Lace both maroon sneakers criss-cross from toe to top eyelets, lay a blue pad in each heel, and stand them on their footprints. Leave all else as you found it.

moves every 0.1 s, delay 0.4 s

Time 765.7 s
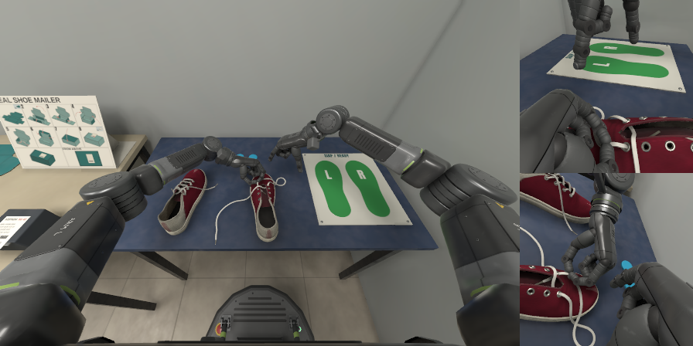C549 R523615358496600492411501546072t515488623i515606623m506543575r490540566l479539559e602573299 L500637353540578452415512448000t517462607i519449608m506456567r490460559l479460553e421584301 E500546

Lr500499499
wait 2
L499497499503499503500
L499496498507499507500
L498495497511500511500e487480502
L498495497513500513500e487475503
L498494497514499514500
L498495497513498514500
L498495497513495514500
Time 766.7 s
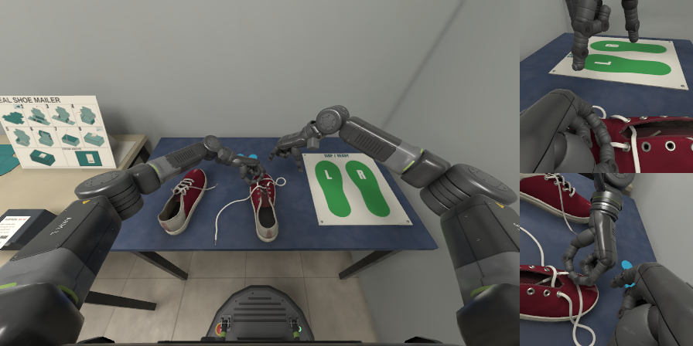C549 R523615358496600492411501546072t515488623i515606623m506543575r490540566l479539559e602573298 L499636353537581455415510448000t517462607i519449608m506455564r490458558l478459552e419583300 E500546

L497496497512492513500
L498496496511488511500
L498496495510486510500e503460505
L499496495510485509500e507464505
L499496495509485508500e508475504
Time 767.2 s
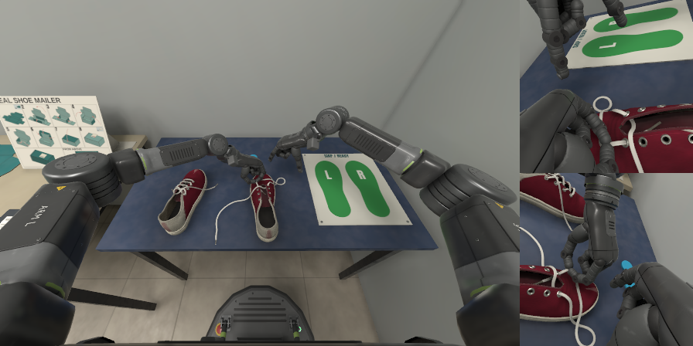C549 R523615358496600492411501546072t515488623i515606623m506543575r490540566l479539559e602573299 L498635353517596476416501446000t517462607i519449608m506455564r490458558l478459552e413569302 E500546

L499497496509484508500e508488503
L499496497509485508500e508497503
L500497497508487507500e507502503
L501499497506491505500
L502500498503495503500
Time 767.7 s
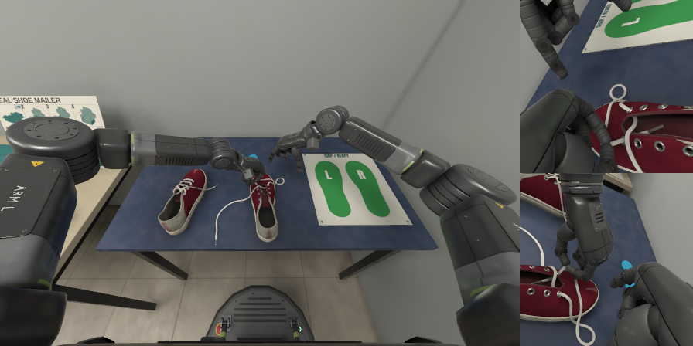C549 R523615358496600492411501546072t515488623i515606623m506543575r490540566l479539559e602573299 L496634352502600495430498429000t517462607i519449608m506455564r490458558l478459552e414552304 E500546

L504501497501498501500
L503501497
hold
hold
hold
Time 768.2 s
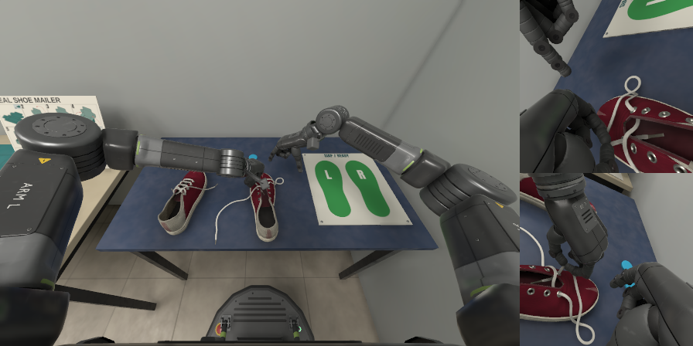C549 R523615358496600492411501546072t515488623i515606623m506543575r490540566l479539559e602573299 L496634351492600505445500417000t517462607i519449608m506455564r490458558l478459552e417552306 E500546

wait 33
L499500499498500497500
L499501499496500494500
L497501500494500491500
L497501500492500488500
L497501501492500488500
L498501501493500488500
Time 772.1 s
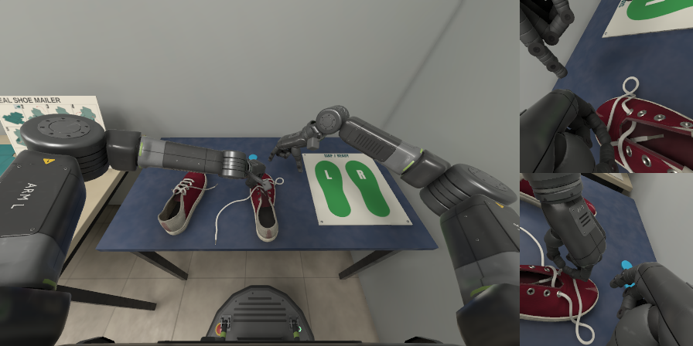C549 R523615358496600492411500546072t515488623i515606623m506543575r490540566l479539559e602573299 L497634350493600504445500416000t517462607i519449608m506455564r490458558l478459552e418553306 E500546

L499500500494500491500
L499500500496500493500e496499498
hold
L499499499
hold
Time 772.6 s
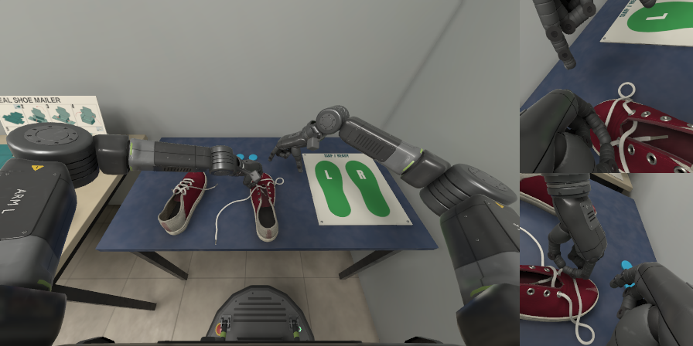C549 R523615358496600492411501546072t515488623i515606623m506543575r490540566l479539559e602573299 L497635350511599493445500416000t517462607i519449608m506455564r490458558l478459552e412556303 E500546

hold
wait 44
L499500499498498497500
L499500499497495494500
L498501499495492491500
L498501498494491489500
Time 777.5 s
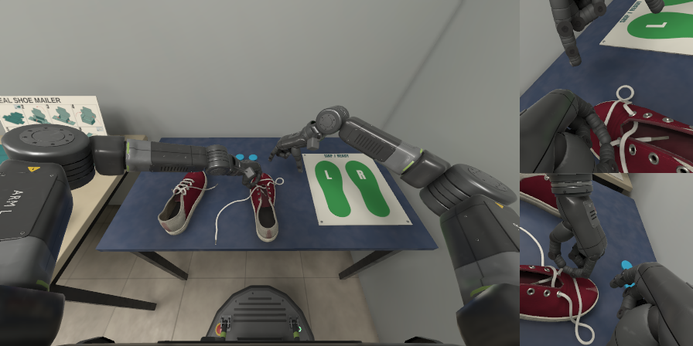C549 R523615358496600492411501546072t515488623i515606623m506543575r490540566l479539559e602573299 L497636350518598489445501416000t517462607i519449608m506455564r490458558l478459552e411556303 E500546

L497501498494490487500
L497501498494490487500
L497501498494490488500
L498501498494491489500
L499501498496493492500
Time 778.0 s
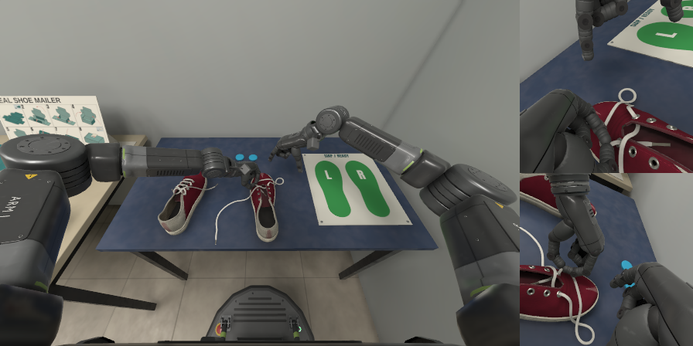C549 R523615358496600492411501546072t515488623i515606623m506543575r490540566l479539559e602573299 L497636350532594485455501411000t517462607i519449608m506455564r490458558l478459552e408559301 E500546

L499501499497495494500
L500500499
hold
hold
hold
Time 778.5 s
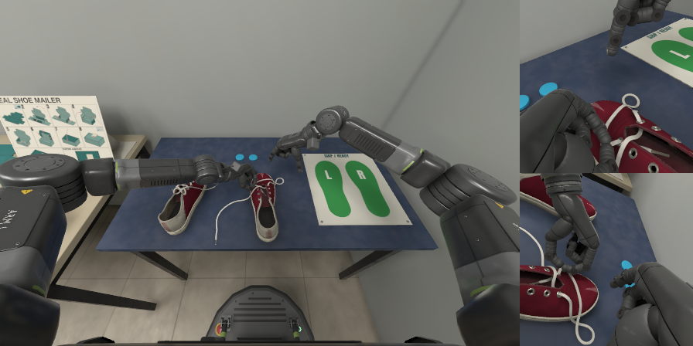C549 R523615358496600492411501546072t515488623i515606623m506543575r490540566l479539559e602573299 L496637350550585483469500405000t517462607i519449608m506455564r490458558l478459552e402567296 E500546

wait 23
L501498499502501504500
L501497499504503507500
L502495499506506511500
L502496499507507514500e512484510
L503496499507507515500
L503496499507507516500
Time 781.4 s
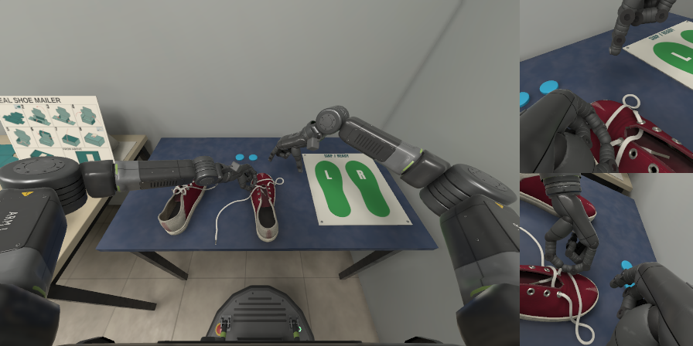C549 R523615358496600492411501546072t515488623i515606623m506543575r490540566l479539559e602573299 L496637350551585484470500405000t517462607i519449608m506455564r490458558l478459552e402568296 E500546

L502496499507507516500
L503496499508508516500
L503497498508507515500
L503497498507506515500
L503498497506504513500
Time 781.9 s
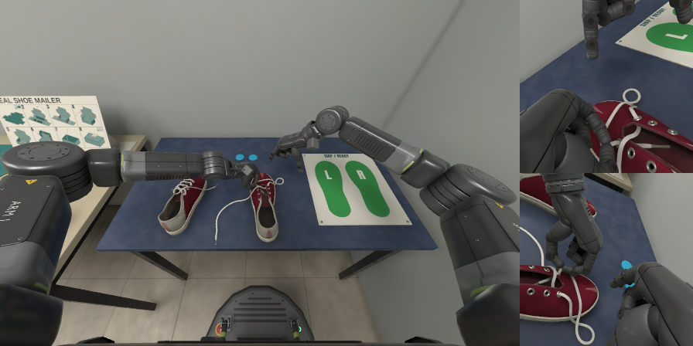C549 R523615358496600492411501546072t515488623i515606623m506543575r490540566l479539559e602573299 L497636350528595489459501409000t517462607i519449608m506455564r490458558l478459552e407562300 E500546

L504499497506502510500i501505497
Lt500497498i500501498m500500502r500500502l501500501
Lt500502499i499495499m500501505r500500504l501501504
Lt500506500i499490500m500501508r500503505l501503505
Li499490500m500500504r500502506l500501505
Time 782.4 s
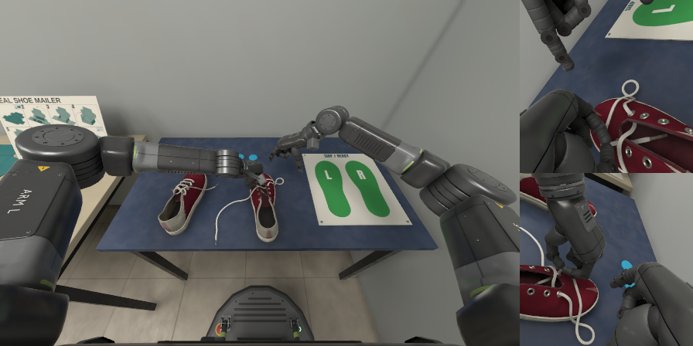C549 R523615358496600492411501546072t515488623i515606623m506543575r490540566l479539559e602573299 L497635350502600499449500414000t517462607i519449608m506455564r490458558l478459552e415556304 E500546

Lt500505500i499494500m500500502l500501504
Lm500500502l500500502
Lm500501503r500500501l500500501
Lm500500502
L498498500498499496500m500500502
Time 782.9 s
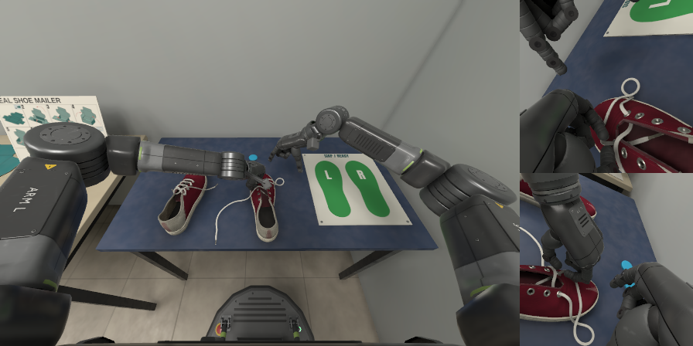C549 R523615358496600492411501546072t515488623i515606623m506543575r490540566l479539559e602573299 L498635350497600502449500414003t517466607i518440608m506456571r490460563l479461557e416556305 E500546

L496497501496497492500
L494496502494495488500m500500501
L494495501493494485500e483505492
L493495501492493483500e482505491
L493496502492493483500
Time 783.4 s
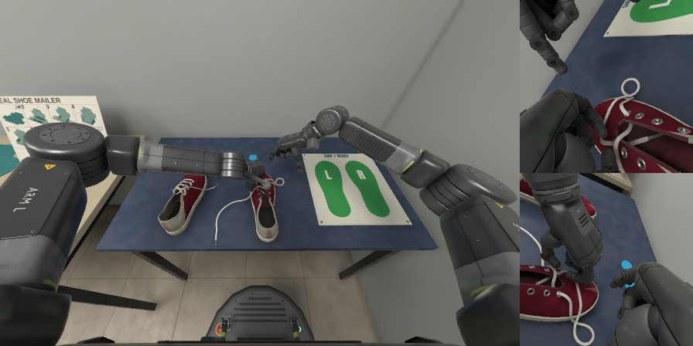C549 R523615358496600492411500546072t515488623i515606623m506543575r490540566l479539559e602573299 L497635350499600501449500414006t517468606i518438608m506457573r490460566l478461559e416557305 E500546

L493496502492493483500
L492495502492494484500
L490493502493497485500
L488490503495500487500
L487487505499506494500
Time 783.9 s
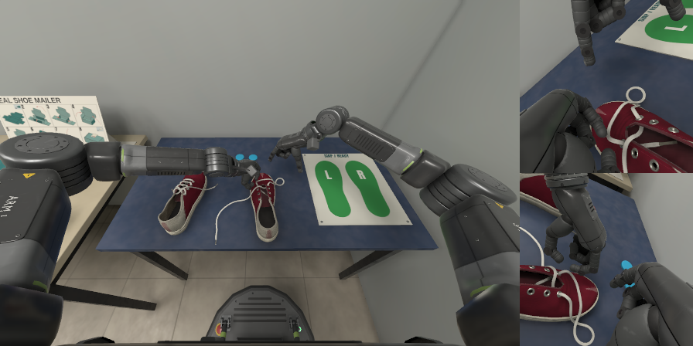C549 R523615358496600492411501546072t515488623i515606623m506543575r490540566l479539559e602573299 L496633350524597490458501409006t517468606i518438608m506457574r490460566l478461559e407559300 E500546

L487485505504512502500
L488485505507516507500
L489485503507517509500
L489485503507517509500
L488485503507517508500
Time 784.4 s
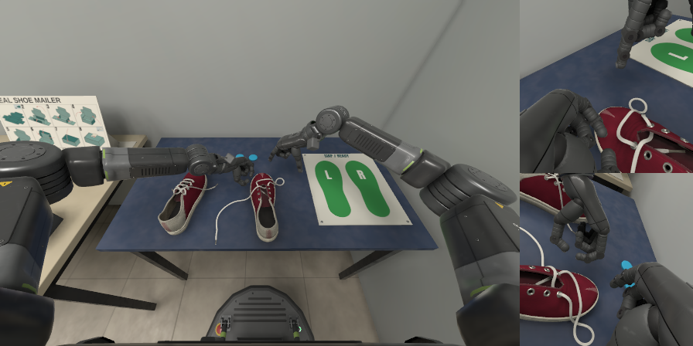C549 R523615358496600492411501546072t515488623i515606623m506543575r490540566l479539559e602573299 L491630352545587482461502408006t517468606i518438608m506457574r490460566l478461559e400559296 E500546

L487485503507516508500e500496500
L487486503507516508500e500494500
L488485503508516509500
L489487503507516509500
L489486503507515508500
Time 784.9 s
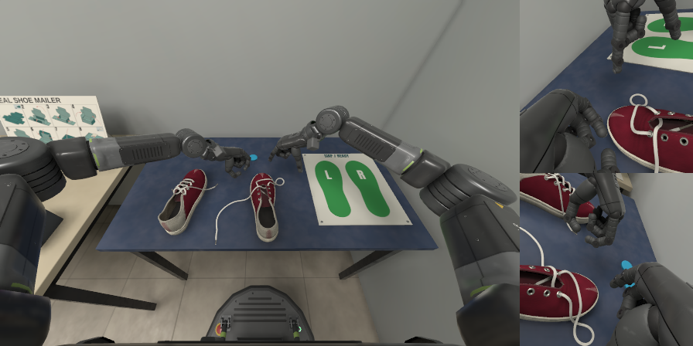C549 R523615358496600492411501546072t515488623i515606623m506543575r490540566l479539559e602573299 L485623354528594483437505423006t517468606i518438608m506457574r490460566l478461559e399557295 E500546

L491488502506513506500
L493491501504510505500
L496494501502506503500
L498497500
hold
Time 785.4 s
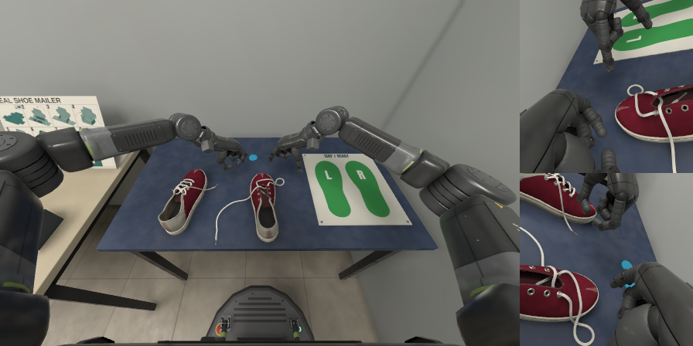C549 R523615358496600492411501546072t515488623i515606623m506543575r490540566l479539559e602573299 L478617357510599489418502443006t517468606i518438608m506457574r490460566l478461559e399554295 E500546

hold
hold
hold
hold
hold
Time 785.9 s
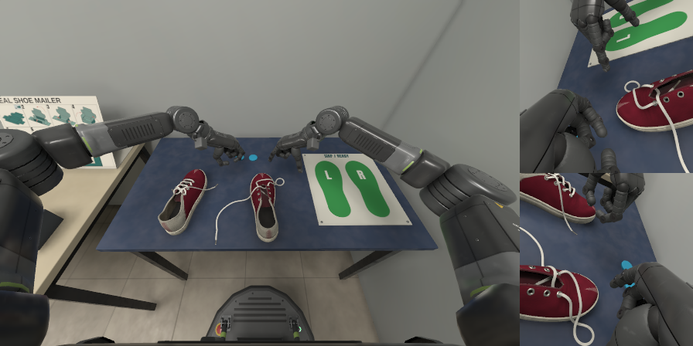C549 R523615358496600492411501546072t515488623i515606623m506543575r490540566l479539559e602573299 L476614357504600492413500451006t517468606i518438608m506457574r490460566l478461559e399553295 E500546

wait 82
R498499497501503499500t500503501i500490502
R495500494501508498500t500508501i500485502
R491501490501513496500t500511501i500483501
R488502487501516495500t500512500i500487500
R487501486502518494500t500511500i500488500
R487502486502519494500t500512500i500487500
R486501486502519495500t500513500i500488500
R486502486502519495500t500512500i500488500
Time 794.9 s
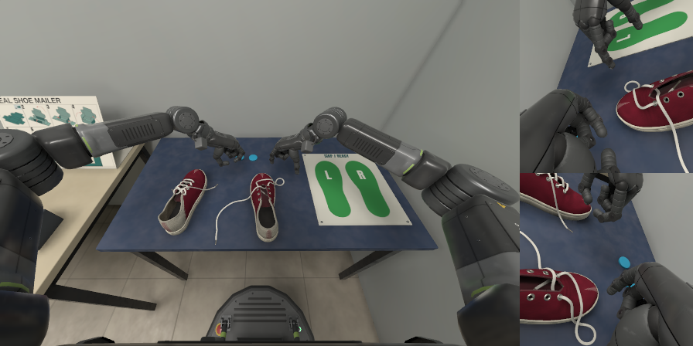C549 R522616356498600493416503554057t515496624i515591625m506543575r490540566l479539559e603573298 L476614357504600492413500451006t517468606i518438608m506457574r490460566l478461559e399553295 E500546

R487501486502519495500t500510500i500488500
R487502486502519495500t500509500i500489500
R487502486502519495500t500509500i500495500
R486502486502519494500t500510500i500496500e475499513
R486502486502519494500t500505500e472498513
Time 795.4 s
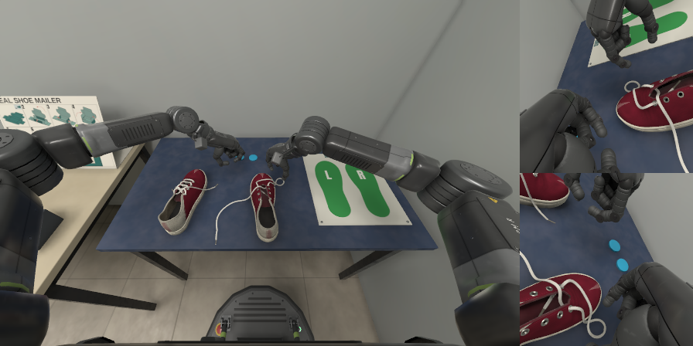C549 R515617350506600495437508578029t515514624i515572625m506543575r490540566l479539559e600572301 L476614357504600492413500451006t517468606i518438608m506457574r490460566l478461559e399553295 E500546

R487502487502519494500t501503499i501493499m500500498r500500499l500500499
R488505488502517494500t500502500i500499500m500500499r501500500l501500500
R490511489502515493500t500501500i500500499r501500500
R493517493502509492500t500505499i500497499m500500499r500500499l501500500
R497520496501504492500t500502500i500502500m500500501r499500500l500500501
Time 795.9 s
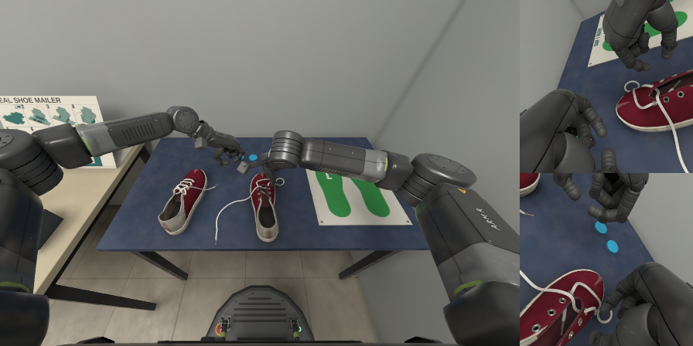C549 R509618343514599495467509594010t515527625i515562626m506543575r490540566l479539559e589572306 L476614357504600492413500451006t517468606i518438608m506457574r490460566l478461559e399553295 E500546

R500514498i500501501
Rt500505499i500497499m500500499r500500499l500500499
Rt501506498i501494498m500500497r500500497l500500497
Rt500501500i500502500m500500501r500500501l501500500
Rm500500502l500500501
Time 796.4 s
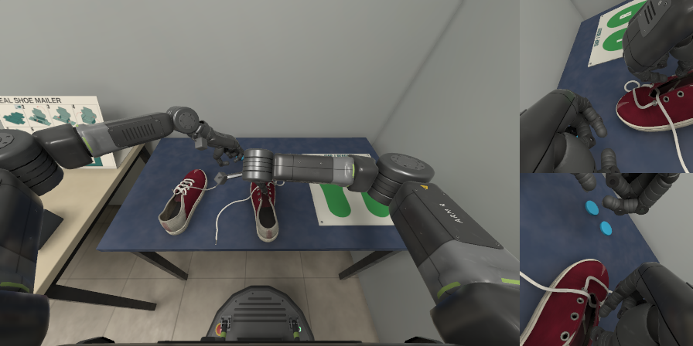C549 R505625339525597495488508599005t515531624i516558624m506543573r490540565l479539559e576576309 L476614357505600492413500451006t517468606i518438608m506457574r490460566l478461559e399553295 E500546

R500502500500500499500i499506502r500500502
R500507500501500497500
R500510499501500495500
R501509499501500493500
R501507499501500493500
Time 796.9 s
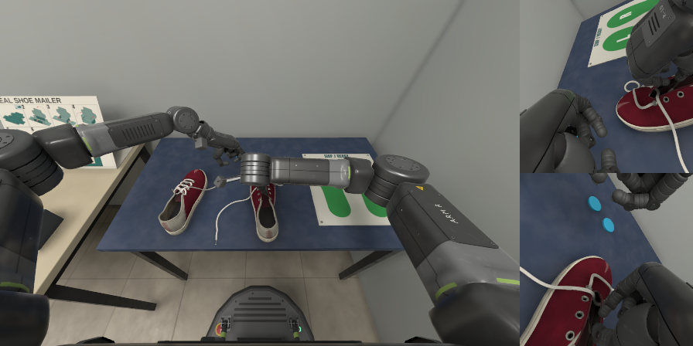C549 R505627339526596495488508599003t515533624i516559625m506543574r490540566l479539559e575576309 L476614357505600492413500451006t517468606i518438608m506457574r490460566l478461559e399553295 E500546

R501506499501500493500
R502505499501500493500
R502505499501500493500
R502503499501500495500
R501501499
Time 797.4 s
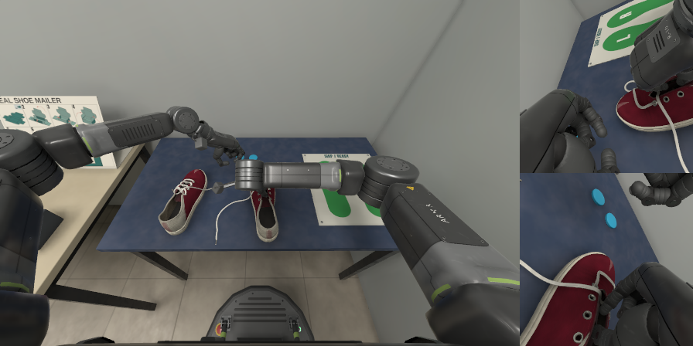C549 R506631339534594496489508599005t515532624i516561626m506544574r490540566l479539559e571577309 L476614357505600492413500451006t517468606i518438608m506457574r490460566l478461559e399553295 E500546

hold
hold
R501499500498501500500t500500501e498497502
R500499500496502500500e496497502
R500499500495503500500
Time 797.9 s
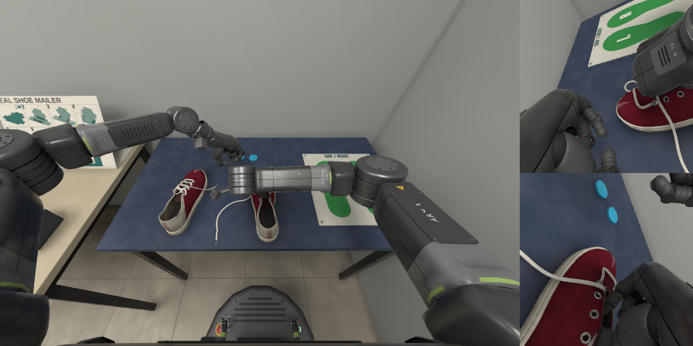C549 R506633339543590497490508599005t515532624i516561626m506544574r490540566l479539559e567578310 L476614357505600492413500451006t517468606i518438608m506457574r490460566l478461559e399553295 E500546

R500499500496502500500
hold
hold
R501498499500500500500t500500499
hold
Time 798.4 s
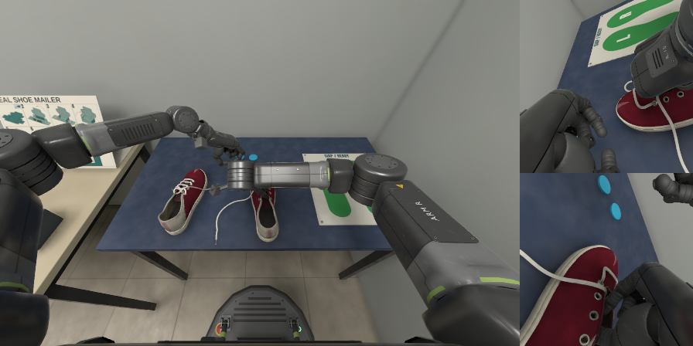C549 R506633339543590492493513599005t515532625i516561626m506544574r490540566l479539559e566577310 L476614357505600492413500451006t517468606i518438608m506457574r490460566l478461559e399553295 E500546

hold
hold
R500498500502499500500
R500497500503499501500
hold
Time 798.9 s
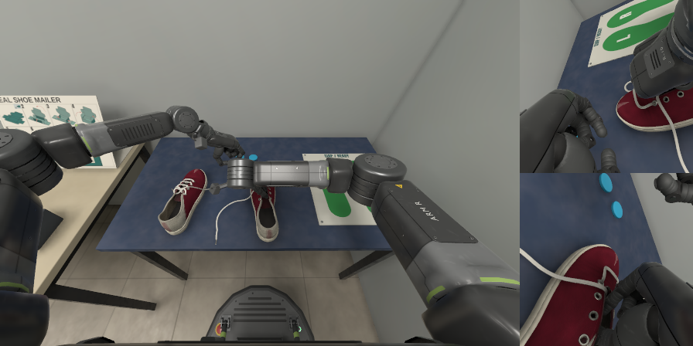C549 R506633339543590490493514599005t515532624i516561626m506544574r490540566l479539559e566577310 L476614357505600492413500451006t517468606i518438608m506457574r490460566l478461559e399553295 E500546

R501499499501500500500
hold
R501499499
hold
hold
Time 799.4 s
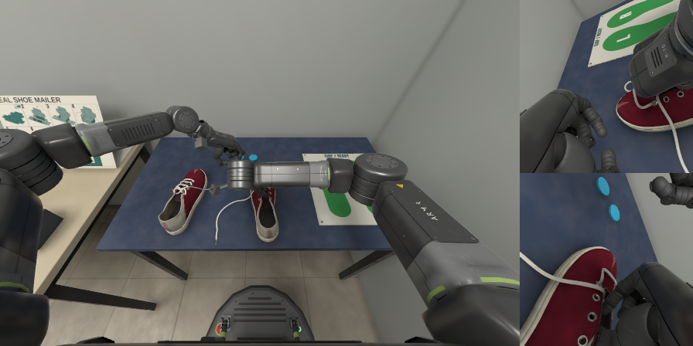C549 R506632340543590493492511599005t515532624i516561626m506544574r490540566l479539559e566576310 L476614357505600492413500451006t517468606i518438608m506457574r490460566l478461559e399553295 E500546

hold
R502499499
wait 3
R501500498503498503500
R502501498506497506500
R503503497509496509500
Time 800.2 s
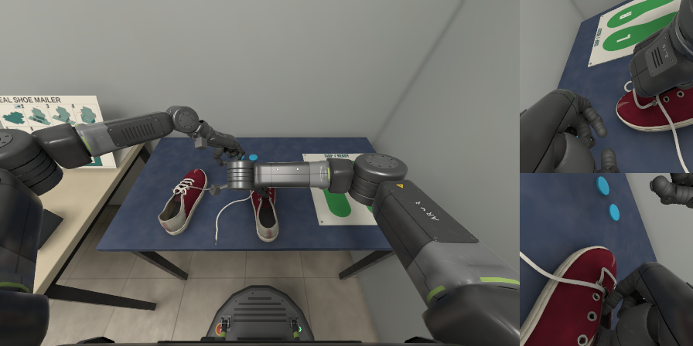C549 R506632340543590493492511599005t515532624i516561626m506544574r490540566l479539559e566576310 L476614357505600492413500451006t517468606i518438608m506457574r490460566l478461559e399553295 E500546

R503504497511496511500
R503505497512496511500
R503505497512496509500t501500501
R502504497510496507500
R501503497507497506500
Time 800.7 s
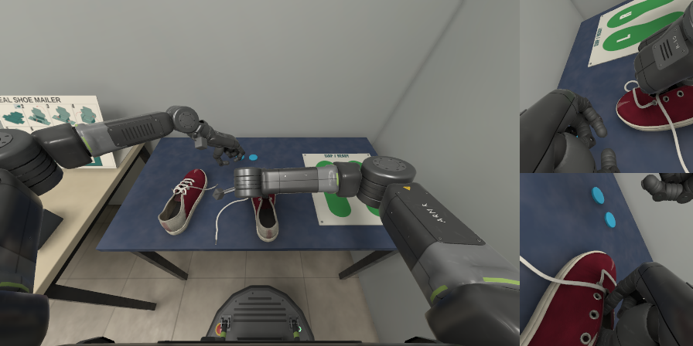C549 R506633339535594503487502599005t515532624i516561626m506544574r490540566l479539559e570578309 L476614357505600492413500451006t517468606i518438608m506457574r490460566l478461559e399553295 E500546

R501501498504499503500
hold
hold
R500501500
R500502500t501504500i500497500
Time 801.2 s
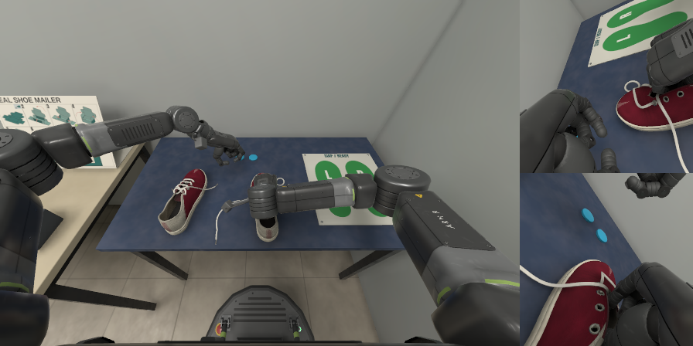C549 R506635339521596520482484597005t514532625i516561626m506544574r490540566l479539559e579581306 L476614357505600492413500451006t517468606i518438608m506457574r490460566l478461559e399553295 E500546

Rt501507500i500494500
hold
Rt502508499i501494500
Rt503509499i501494499
R501498500498501500500t503508499i501494499e499495502
R500495500495502500500t502506500i501494499
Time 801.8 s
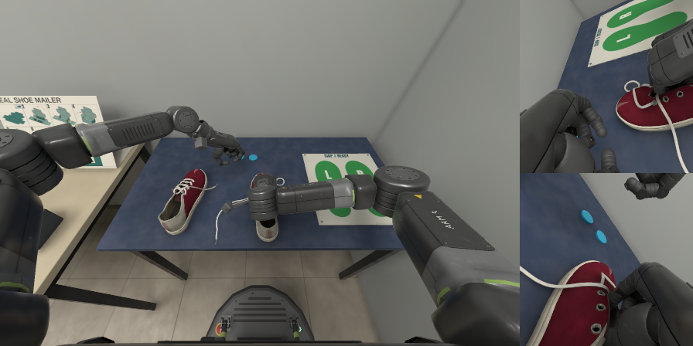C549 R506635339521596521483483597003t513534625i516559626m506544574r490540566l479539559e579582307 L476614358504600492413500451006t517468606i518438608m506457574r490460566l478461559e399553296 E500546

R499491501493502500500t502505500
R498490500493502501500t502506499i501494498
R498490500493501502500t502507498i501494498m500500499r500500499
R499491500494501502500t502509497i501492497m500500497r500500497l500500498
R500493500t502512497i501491497l501500497
